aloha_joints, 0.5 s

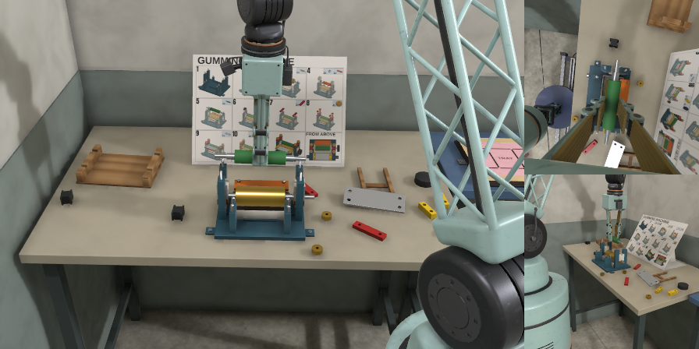R joints 61 25 120 1 35 -62, 339 -548 997, 2 0 -100, -1 -100 0, 29. Torso joints 98. Base. Camera 319 509 1627, 1 -84 -55, -100 -2 1
[1.064, 0.442, 2.086, 0.022, 0.603, -1.077, 0.17, 0.098, 0.000, 0.000, 0.000]

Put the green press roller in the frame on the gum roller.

[1.061, 0.477, 2.103, 0.005, 0.561, -1.060, 0.12, 0.098, 0.000, 0.000, 0.000]
